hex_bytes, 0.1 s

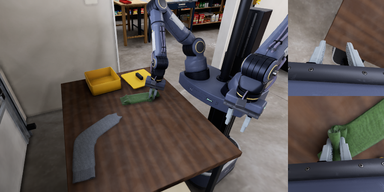R 45 612 871, -18 98 4, -97 -18 18, 13. L 325 448 461, 0 100 0, -71 0 71, 44. Base. Camera 631, 0 57 82, 100 1 0

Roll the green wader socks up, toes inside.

80080080080A801801F018008008008008008009A5800800800
